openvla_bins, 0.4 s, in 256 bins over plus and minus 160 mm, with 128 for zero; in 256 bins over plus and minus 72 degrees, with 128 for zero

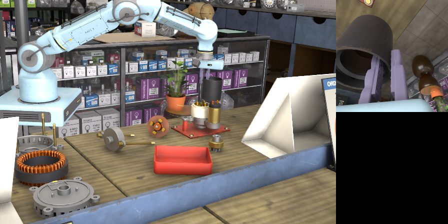R 141 -128 1684, -5 95 29, -98 -11 19, 12. Base. Camera 527, 3 -96 -29

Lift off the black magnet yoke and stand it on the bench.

133 171 160 128 128 128 2 128 128 128
